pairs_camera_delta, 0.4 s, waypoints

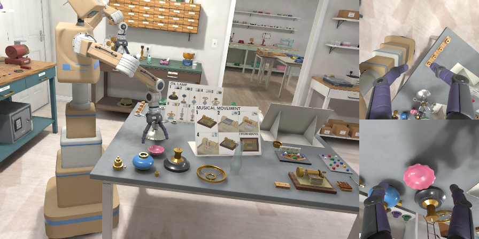R -134 108 1530, 3 99 16, 83 -11 54, 126, tips 0 -74 146, 0 74 147. L -439 -454 2073, -11 92 37, 84 -11 53, 45, tips 0 31 146, 0 -30 147. Base. Camera 766, 10 -93 -36

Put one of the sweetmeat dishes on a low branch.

R: position x=+1 y=+17 z=+1 rotation rx=-0.1 ry=+0.4 rz=-0.3 index index_x=+0 index_y=+0 index_z=+0 | L: position x=-1 y=+0 z=+0 grip=+1 thumb thumb_x=+0 thumb_y=+0 thumb_z=+0 index index_x=+0 index_y=+0 index_z=+0
